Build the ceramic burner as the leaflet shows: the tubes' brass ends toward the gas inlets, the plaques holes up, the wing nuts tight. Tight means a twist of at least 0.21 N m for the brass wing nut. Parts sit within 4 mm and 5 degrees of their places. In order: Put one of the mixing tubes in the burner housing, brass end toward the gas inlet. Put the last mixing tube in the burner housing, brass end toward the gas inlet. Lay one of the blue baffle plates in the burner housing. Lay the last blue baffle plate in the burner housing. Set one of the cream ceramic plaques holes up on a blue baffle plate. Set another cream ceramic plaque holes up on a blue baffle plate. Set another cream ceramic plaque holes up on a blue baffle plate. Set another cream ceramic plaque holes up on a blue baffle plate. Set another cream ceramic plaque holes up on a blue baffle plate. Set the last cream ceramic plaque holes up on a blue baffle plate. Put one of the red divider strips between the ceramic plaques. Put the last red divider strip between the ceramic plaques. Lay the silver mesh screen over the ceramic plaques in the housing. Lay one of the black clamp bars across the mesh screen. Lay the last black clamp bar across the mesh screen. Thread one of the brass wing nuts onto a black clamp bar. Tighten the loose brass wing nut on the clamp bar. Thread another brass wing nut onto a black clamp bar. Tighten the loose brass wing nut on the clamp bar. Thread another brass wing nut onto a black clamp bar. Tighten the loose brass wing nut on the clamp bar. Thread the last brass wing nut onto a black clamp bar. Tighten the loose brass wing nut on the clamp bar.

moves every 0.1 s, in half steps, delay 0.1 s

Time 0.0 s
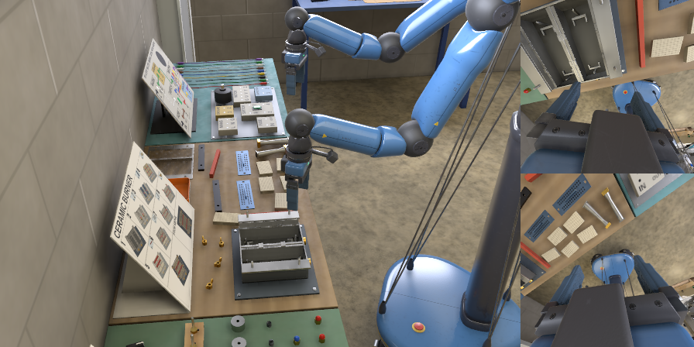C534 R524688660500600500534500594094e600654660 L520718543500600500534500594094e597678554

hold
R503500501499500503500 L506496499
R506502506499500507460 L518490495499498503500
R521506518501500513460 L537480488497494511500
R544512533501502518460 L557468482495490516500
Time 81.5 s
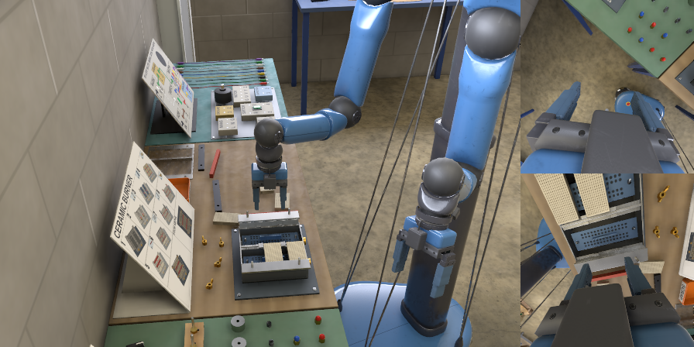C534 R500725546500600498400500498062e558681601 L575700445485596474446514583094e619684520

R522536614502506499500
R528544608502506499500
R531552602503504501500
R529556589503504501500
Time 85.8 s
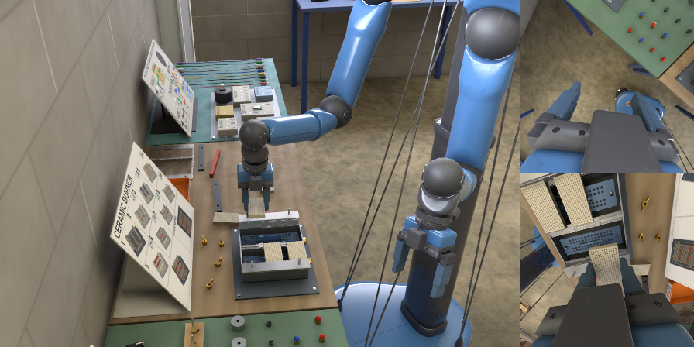C534 R490722536500600501400500496045e549676592 L575700445485596474446514583094e619684520

R486514389
R490532407498496501500
R493544430
R496540461497498499500
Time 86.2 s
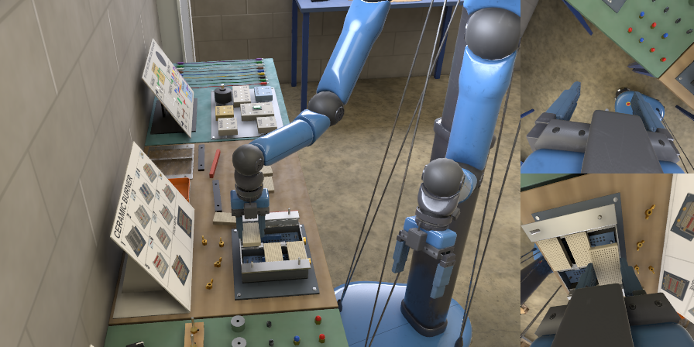C534 R487727513500600501400500493045e540665575 L575701445485596474446514583094e619684520

R498530488
R497518499
R498508501
R501502502
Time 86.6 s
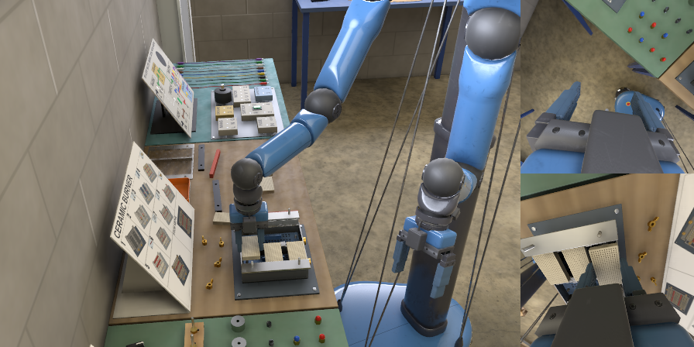C534 R487733510500600500400500492045e537661571 L575701445485596474446514583094e619684520

hold
hold
R500500500
hold
hold
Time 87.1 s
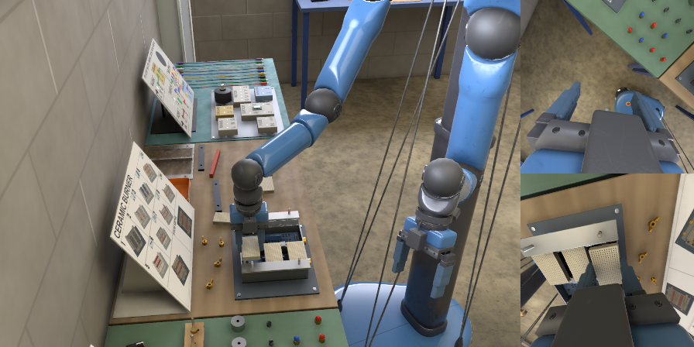C534 R487733510500600500400500492045e537661571 L575701445485596474446514583094e619684520

hold
R501502502
R501506502
R499508503498498501500
R498508501
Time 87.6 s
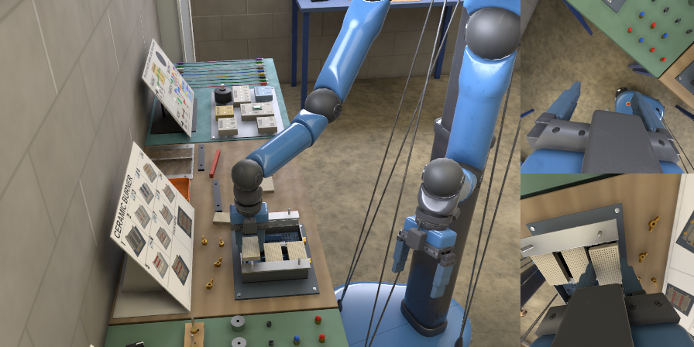C534 R487734510500600500400500492045e537661571 L575701445485596474446514583094e619684520

R500510500500500500500
R500510500
R502510499
R500508500
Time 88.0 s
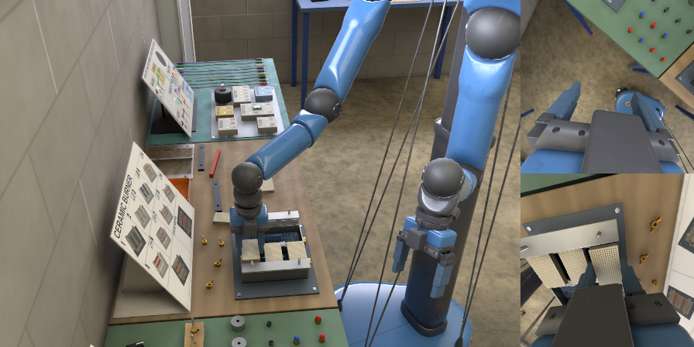C534 R487736510500600499400500491045e537661571 L575701445485596474446514583094e619684520

R500508500
R500510500
R500510500
R500508500
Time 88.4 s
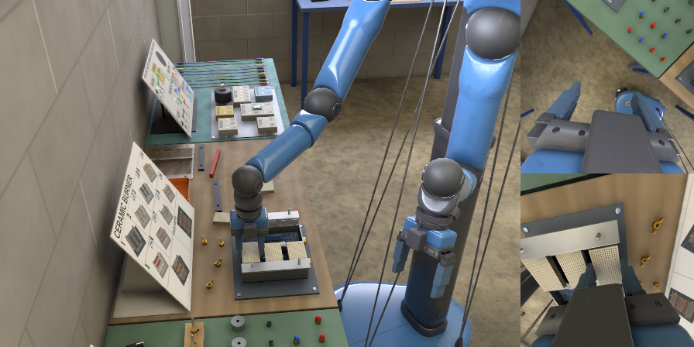C534 R487739510500600499400500491045e536660570 L575701445485596474446514583094e619684520

R500506500
hold
hold
R501500502500500500510
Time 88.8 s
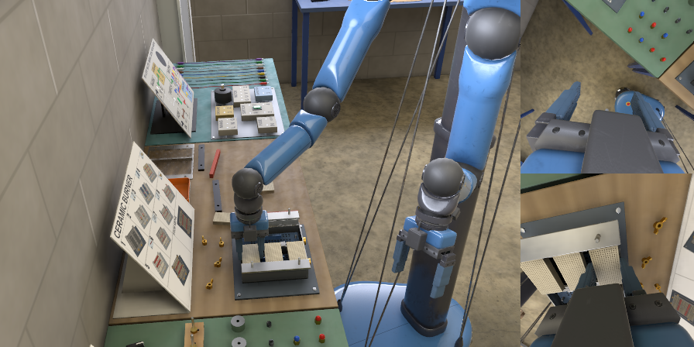C534 R487740510500600499400500491045e536660570 L575701445485596474446514583094e619684520

R501502502500500500505
R500500500
hold
hold
hold
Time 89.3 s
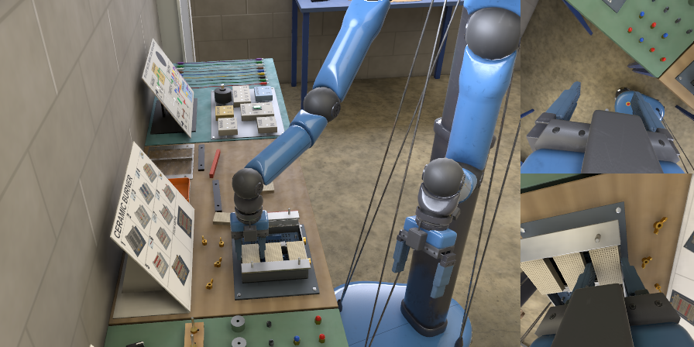C534 R487740510500600499400500491050e536660570 L575701445485596474446514583094e619684520

hold
hold
R501484502
R502466503500500500512
R504446520
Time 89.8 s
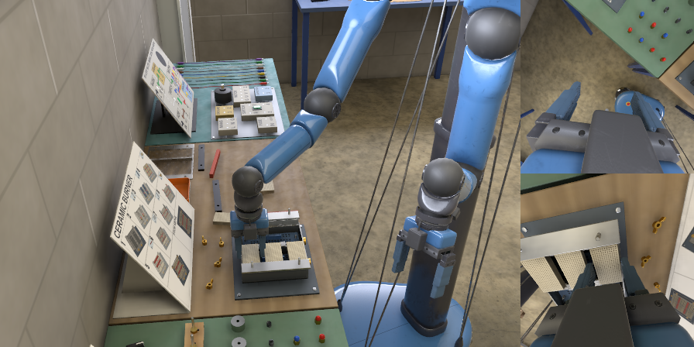C534 R487738510500600499400500491050e537660570 L575701445485596474446514583094e619684520

R510434547
R517446580500498500500
R524466608
R528482624502498499500
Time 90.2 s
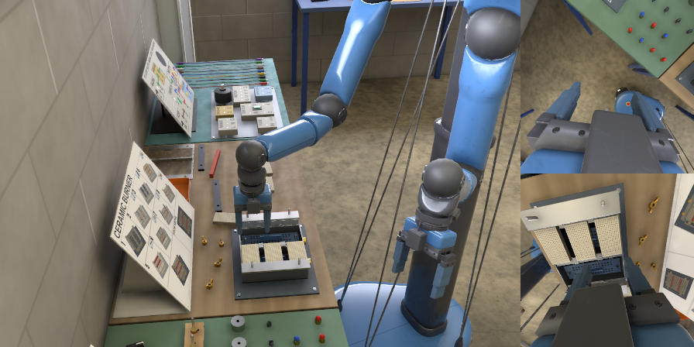C534 R489726523499600499400499491062e543670580 L575701445485596475446514583094e619684520

R529492626
R528500624502498499500
R528502624
R526502625502498499500
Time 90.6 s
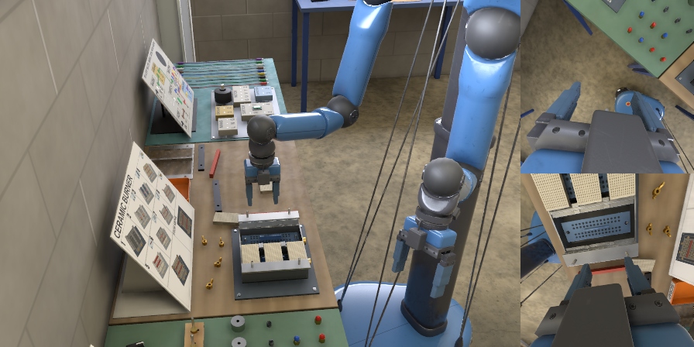C534 R496724551500600499401499489062e555680599 L575701445485596474446514583094e619684520

R527502627
R523506627502498499500
R518510627
R512516628503498501500
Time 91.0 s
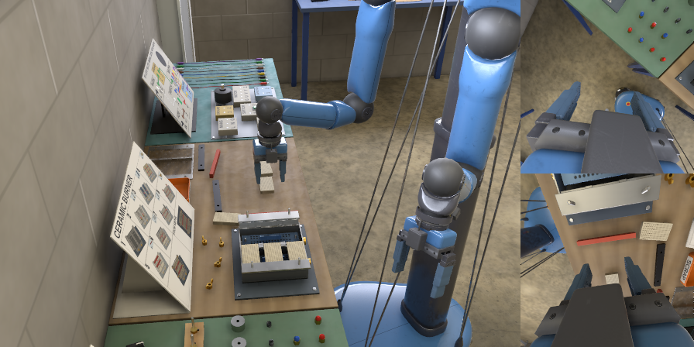C534 R501725579500600499401500488062e569684613 L575701445485596474446514583094e619684520

R506520625
R498526625502498499500
R489532623502496499500
R482542620
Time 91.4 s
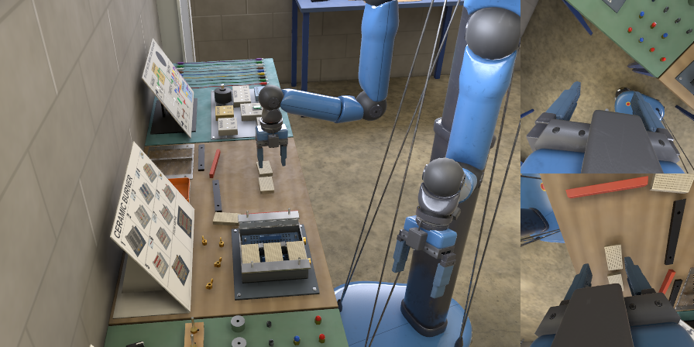C534 R502729606500600499401500486062e579684618 L575701445485596474446514583094e619684520

R477548616503498501500
R477552607
R478556592
R486548561503498501500
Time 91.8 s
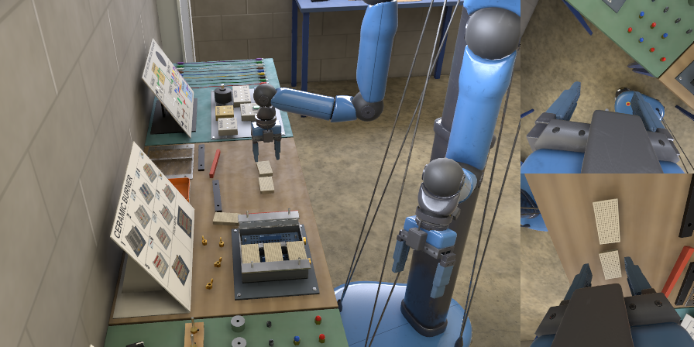C534 R498740630501600499401500485062e577684617 L575701445485596474446514583094e619684520

R494536531
R498520513
hold
hold
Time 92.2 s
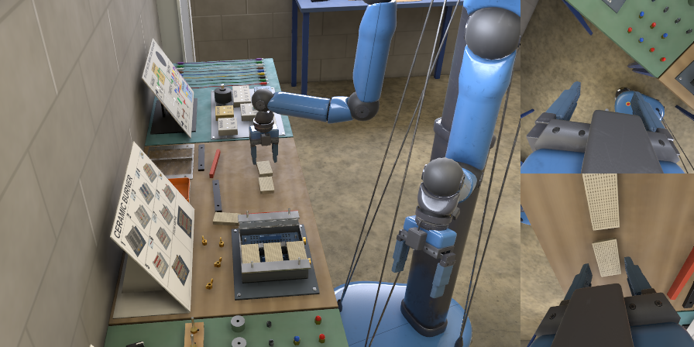C534 R496747636500600499401500484062e574684618 L575701445485596474446514583094e619684520

hold
hold
R499510498
R499520498
R499526498
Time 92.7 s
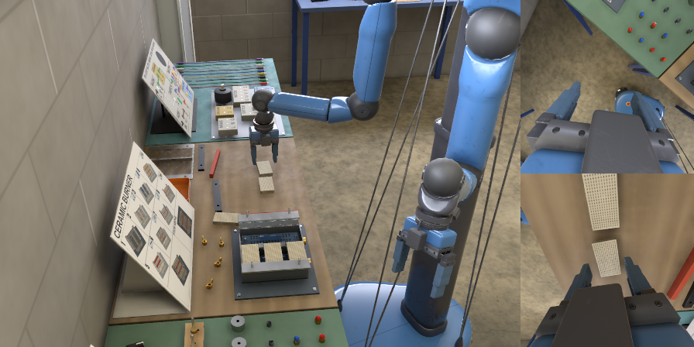C534 R496748636500600500401500484062e574684618 L575701445485596474446514583094e619684520

R499528498
R499522498
R500514500
hold
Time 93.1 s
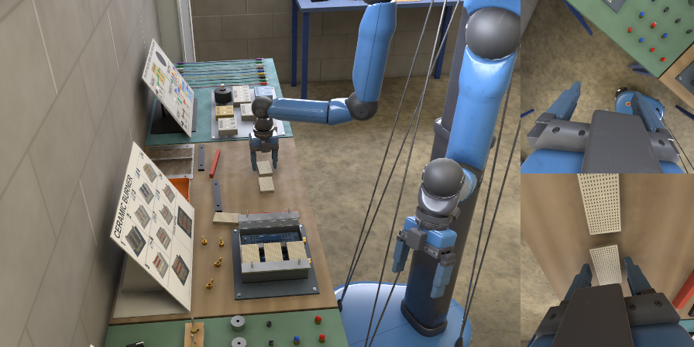C534 R496753636500600500401500484062e573684618 L575701445485596474446514583094e619684520

hold
hold
R500500500501500502460
R500500500501500502460
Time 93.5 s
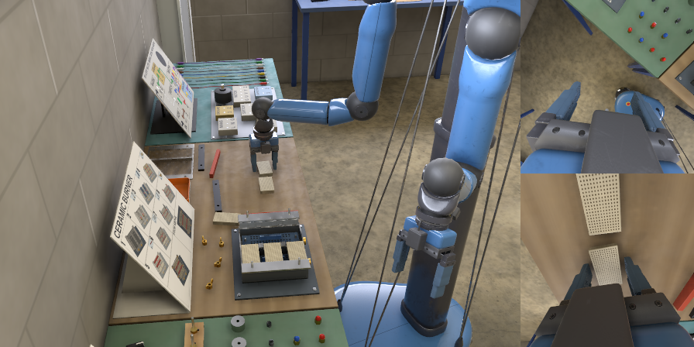C534 R496754636500600500401500484062e573684618 L575701445485596474446514583094e619684520

R500500500500500500460
hold
hold
hold
R500500500500500500460
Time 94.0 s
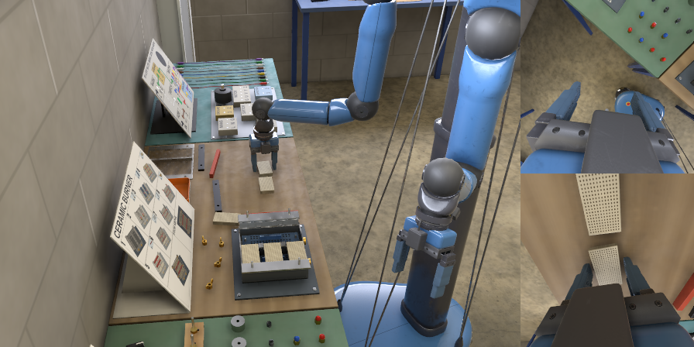C534 R496754636500600500401500484052e573684618 L575701445485596474446514583094e619684520

R500500500500500500490
R500492500500500500490
R500478500500500500490
R504458491
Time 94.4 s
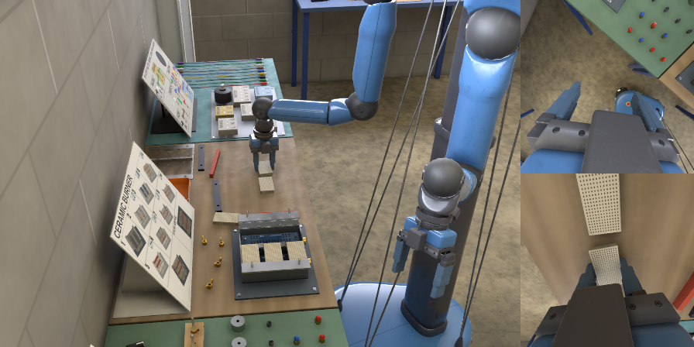C534 R496753636500600500401500484045e573684618 L575701445485596474446514583094e619684520

R506434474500502500500
R510426449
R518434417499502498500
R522448396
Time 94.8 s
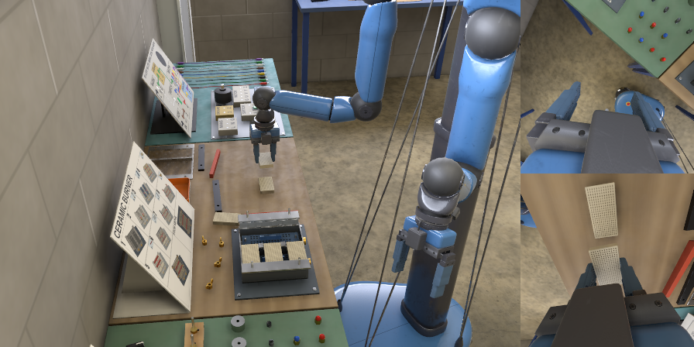C534 R497741630499600500401499485045e577684617 L575700445485596474446514583094e619684520

R522462387499502498500
R523470384
R523474382497502499500
R523476382497504499500
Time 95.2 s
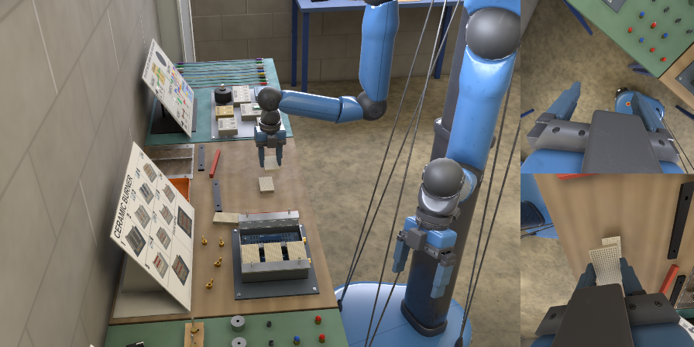C534 R502731606500600501401500486045e580684618 L575701445485596474446514583094e619684520

R523474382
R523474382498502501500
R523476382498502501500
R522476380499504498500
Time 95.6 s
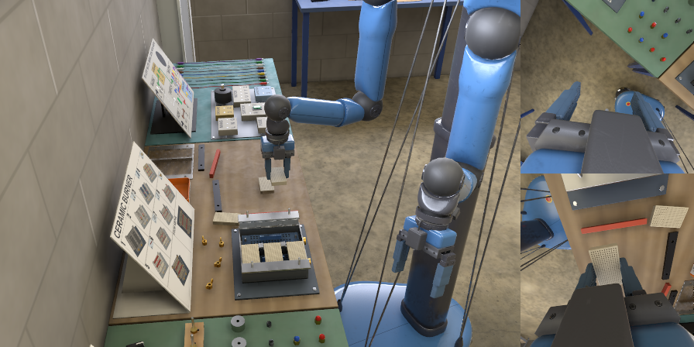C534 R507726580499600501401499488045e576684617 L575700445485596474446514583094e619684520

R522478380
R522486380497502499500
R522498380497502499500
R521520394
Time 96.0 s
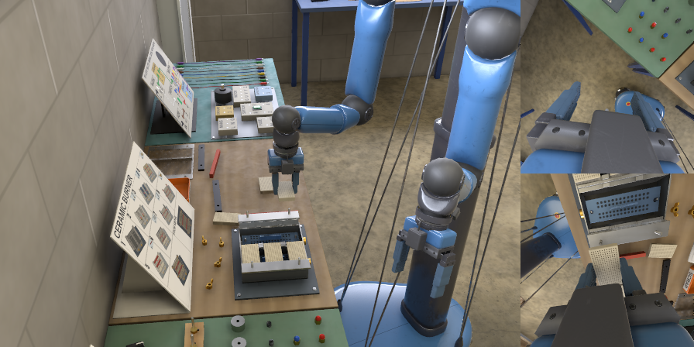C534 R512721553499600501400499490045e567683608 L575701445485596474446514583094e619684520

R516548418497502499500
R510556449
R505542476498502501500
R502526492
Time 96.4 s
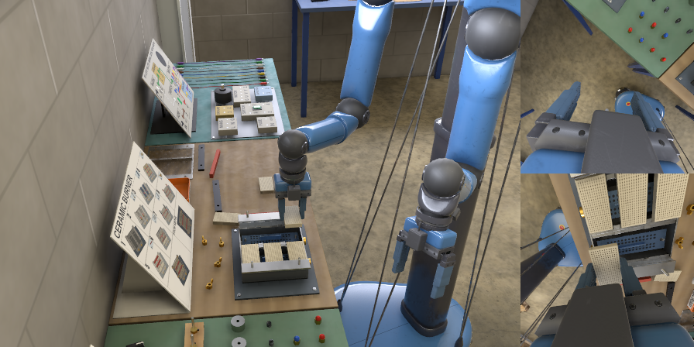C534 R515730535500600500400500492045e563682599 L575701445485596474446514583094e619684520

R500514500
hold
hold
hold
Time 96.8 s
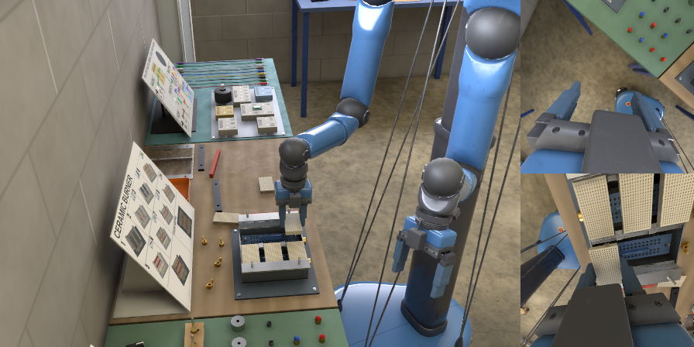C534 R515733535499600500400499492045e563682599 L575700445485596474446514583094e619684520

hold
R500500500
hold
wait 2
R502502499502500499500
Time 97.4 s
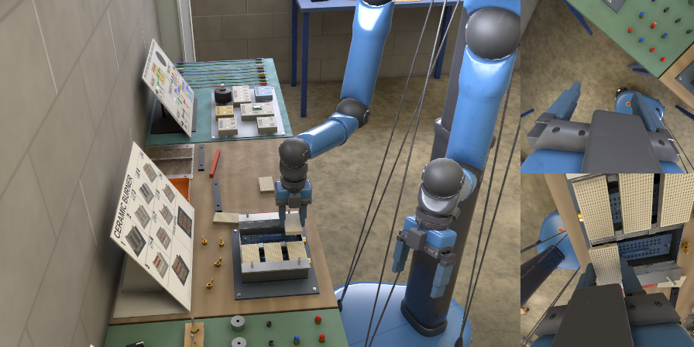C534 R515734534499600500400499492045e563682599 L575701445485596474446514583094e619684520

R501504497
R499508498
R500510500
R501510502
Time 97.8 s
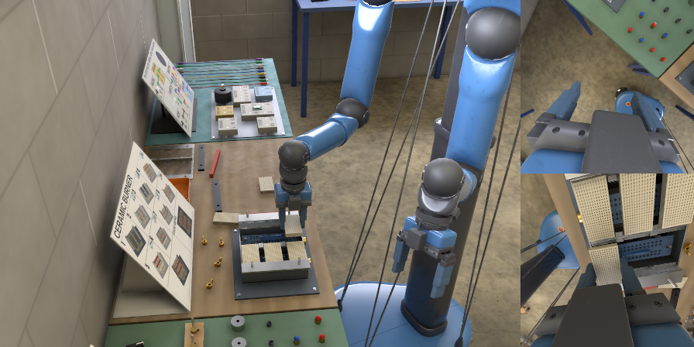C534 R515735534500600501400500492045e562681598 L575701445485596474446514583094e619684520

R501510502
R500510500
R500508500
R500508500
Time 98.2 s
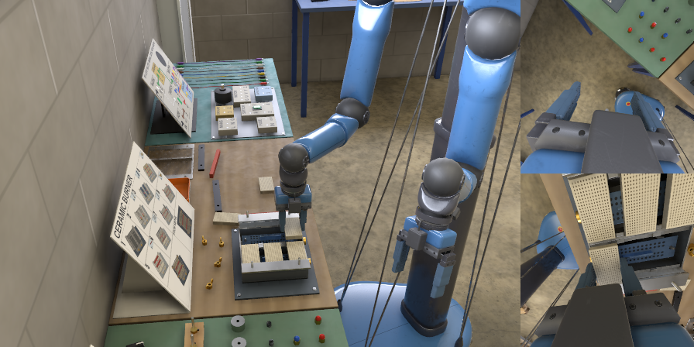C534 R515737534500600501400500492045e562681599 L575701445485596474446514583094e619684520

R500510500
R500510500
R500508500
R500506500
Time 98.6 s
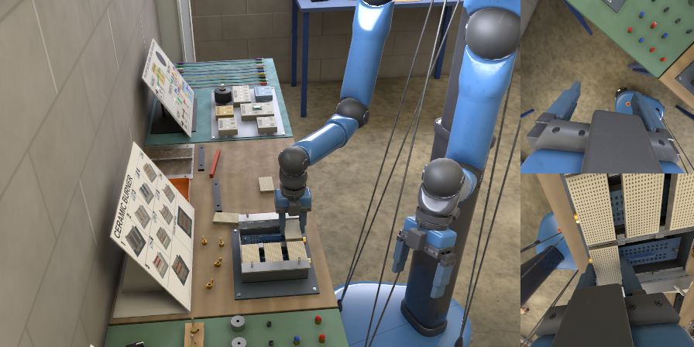C534 R515740534500600501400500492045e562681598 L575701445485596474446514583094e619684520

R501504502
hold
R500500500500498500510
R500500500499498498505
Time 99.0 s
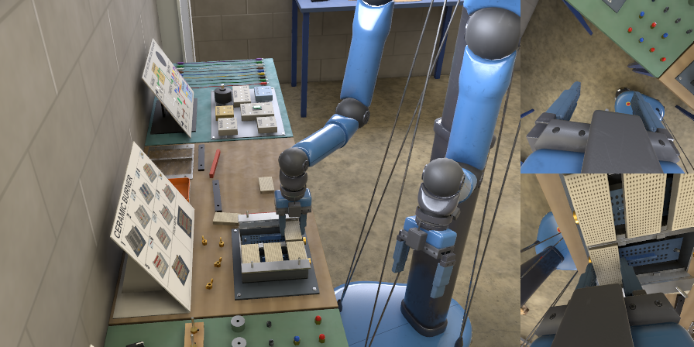C534 R515740534500600501400500492045e563681599 L575701445485596474446514583094e619684520

hold
hold
hold
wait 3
R500486500
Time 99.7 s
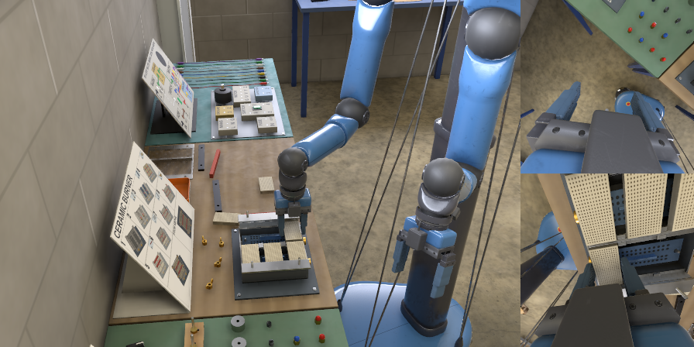C534 R515741534500600500400500491050e562681599 L575701445485596474446514583094e619684520

R499468503501500502512
R498444517
R497430540
R494442575
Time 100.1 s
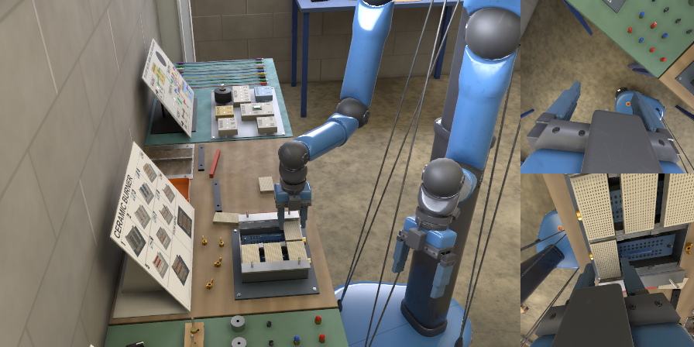C534 R515733536500600500400500491051e563682600 L575701445485596474446514583094e619684520

R489462604
R487482620
R487496624
R483508622
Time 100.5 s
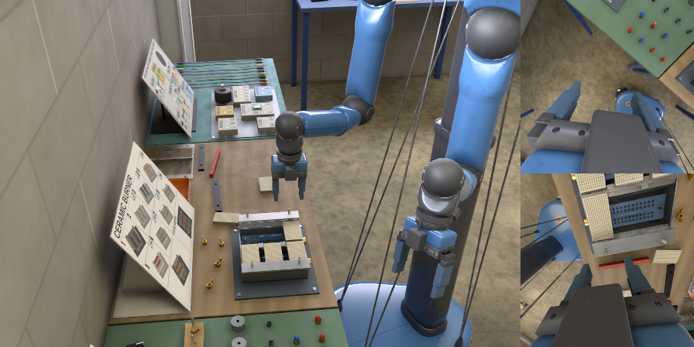C534 R513724560500600500400500491062e572684614 L575701445485596474446514583094e619684520

R479516619
R473524616
R468534614
R462544608
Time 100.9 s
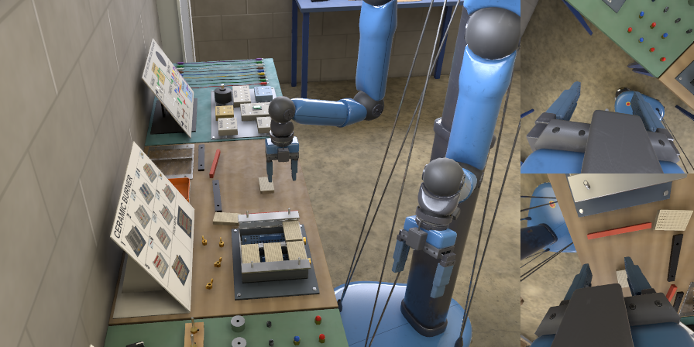C534 R509727583500600500400500491062e578684619 L575701445485596474446514583094e619684520

R458552601
R460558589503498501500
R467560573
R480550546501500502500
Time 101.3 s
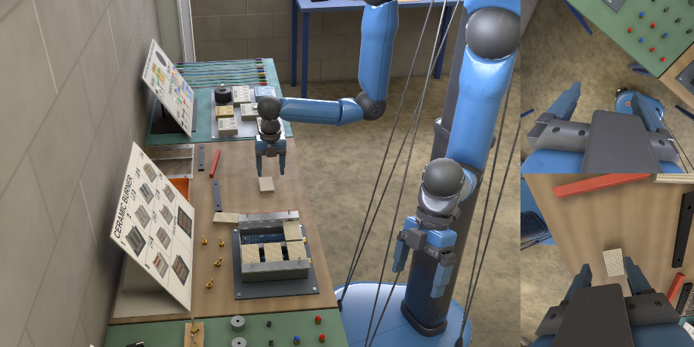C534 R501738605501600500400501491062e579684618 L575700445485596474446514583094e619684520

R491536521
R497518506
hold
R500500500
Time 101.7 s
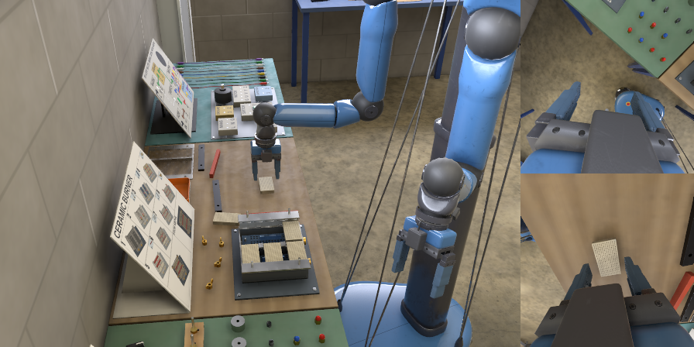C534 R498747611500600500400500491062e577684618 L575701445485596474446514583094e619684520

hold
hold
R500508500
R499518498
R499526498500498500500
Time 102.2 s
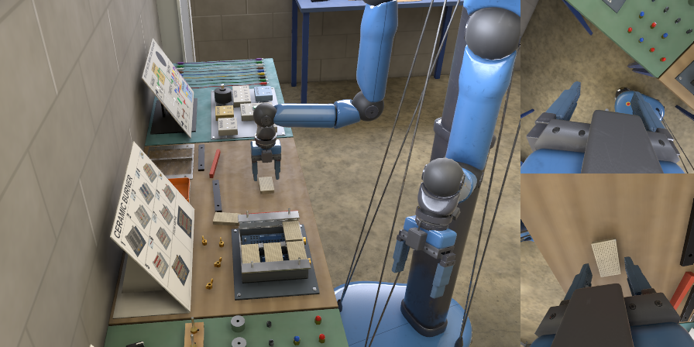C534 R498747611500600500400500491062e577684618 L575701445485596474446514583094e619684520

R500528500
R500522500
R500514500
hold
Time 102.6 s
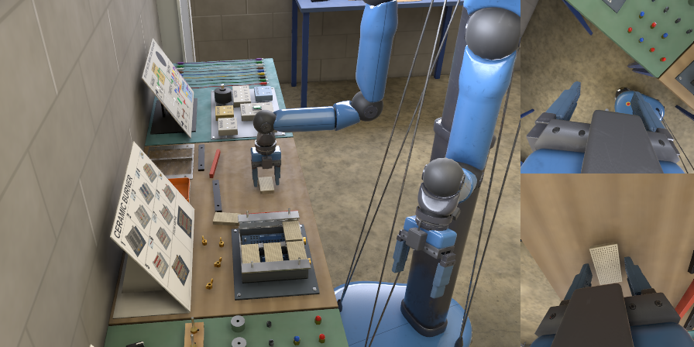C534 R498753611500600500401500490062e577684617 L575701445485596474446514583094e619684520

hold
hold
R500500500500500500460
R500500500500500500460
R500500500500500500460
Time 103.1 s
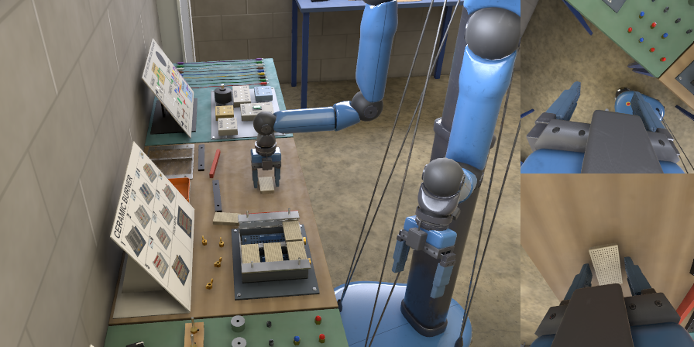C534 R498754611500600500401500490062e577684617 L575701445485596474446514583094e619684520

hold
R500500500500500500460
R500498500500500500490
R500492500500500500490
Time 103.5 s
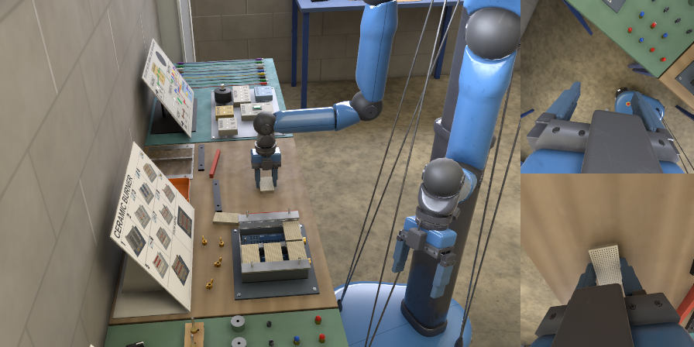C534 R498754611500600500401500490045e577684617 L575701445485596474446514583094e619684520

R500478500500500500490
R500460488
R501442465
R503436436
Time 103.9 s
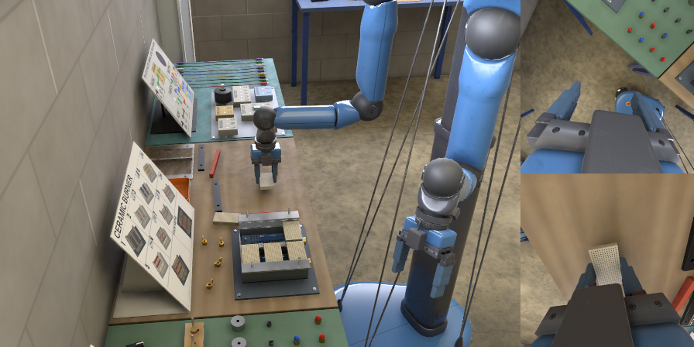C534 R498747609500600500401500490045e577684618 L575700445485596474446514583094e619684520

R504442408
R504450392499502498500
R503454386
R505458385
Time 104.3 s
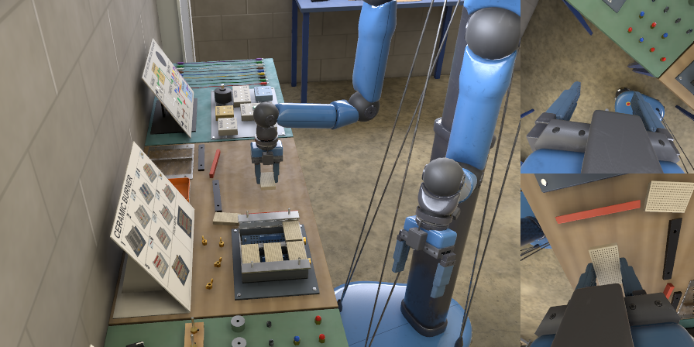C534 R498735588500600501400500491045e574684617 L575701445485596474446514583094e619684520

R505460385
R505462385
R505462382497502499500
R504470381
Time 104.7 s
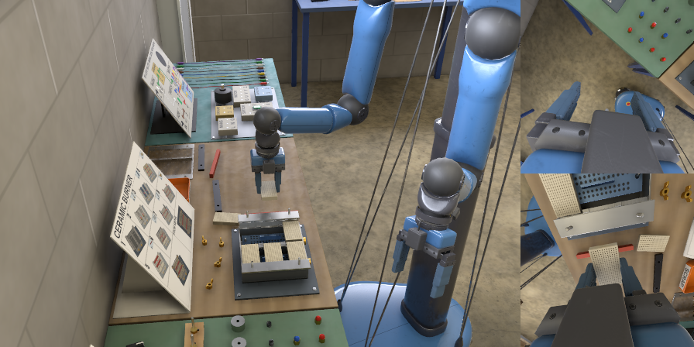C534 R499726563500600501400500491045e564683609 L575700445485596474446514583094e619684520

R504482379
R504506392
R503538416
R502550446
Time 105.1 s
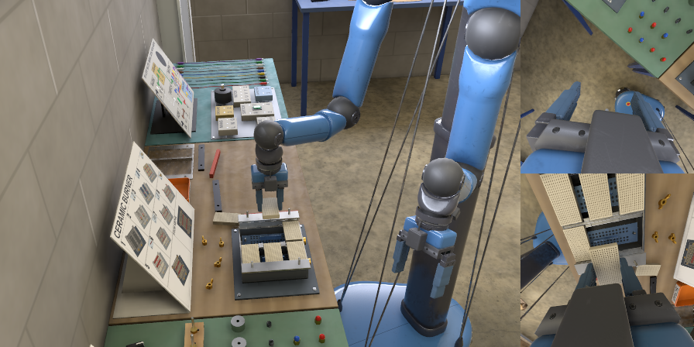C534 R500725538500600500400500492045e555679596 L575701445485596474446514583094e619684520

R501540477
R499526494498502501500
R500514500
hold
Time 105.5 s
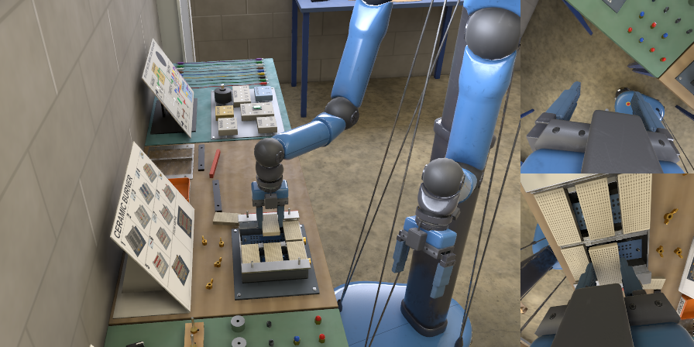C534 R500733533500600500400500493045e554678592 L575701445485596474446514583094e619684520

hold
hold
hold
hold
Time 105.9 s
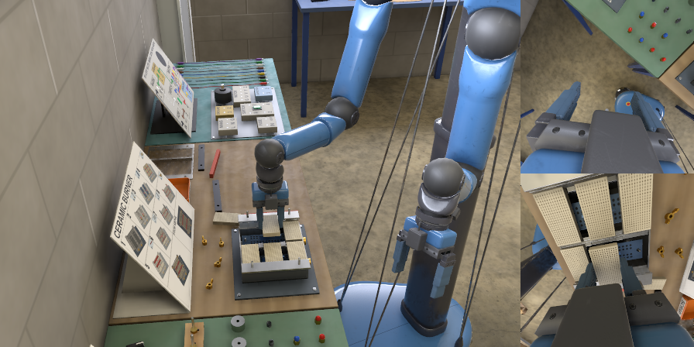C534 R500733533500600500400500492045e554678593 L575701445485596474446514583094e619684520

hold
R500500500
R500504500500498500500
R500506500
R500508500
R500510500
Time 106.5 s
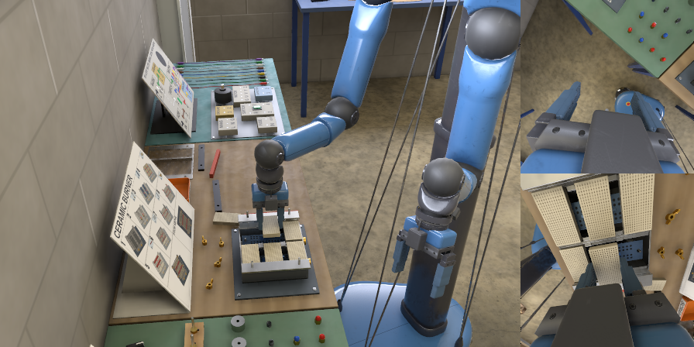C534 R500734533500600500400500492045e554678593 L575701445485596474446514583094e619684520

R500510500
R500510500
R500510500
R500510500
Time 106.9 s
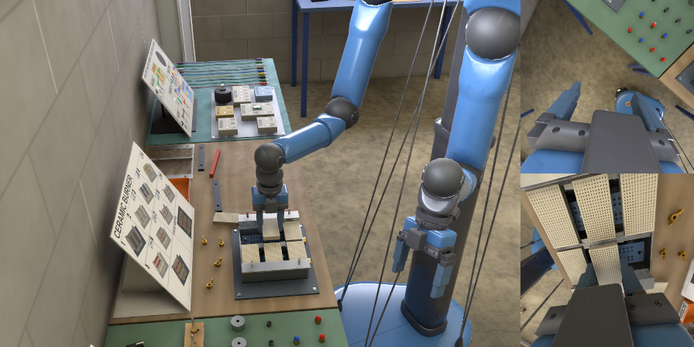C534 R500737533500600500400500492045e554678592 L575701445485596474446514583094e619684520

R500510500
R500508500
R501508502
R501508502
